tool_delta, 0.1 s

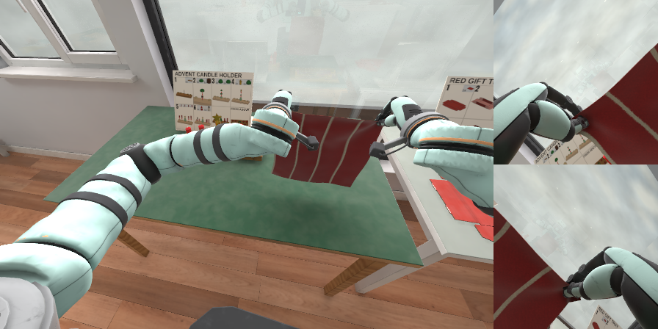R 316 260 384, 13 76 63, 15 -65 75, 0, tips 12 36 105, 19 41 105, 4 43 106. L 84 260 432, 13 76 63, -16 65 -75, 0, tips 17 -39 102, 19 -47 106, 4 -38 101. Base. Head 15 38. Camera 588, -3 72 69, 100 4 0

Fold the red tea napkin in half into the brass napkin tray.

R502500500500500500500t504530485i497482491m500490494 L497500500500500500501t499482491i496520490m500501500 B519495499 E501500
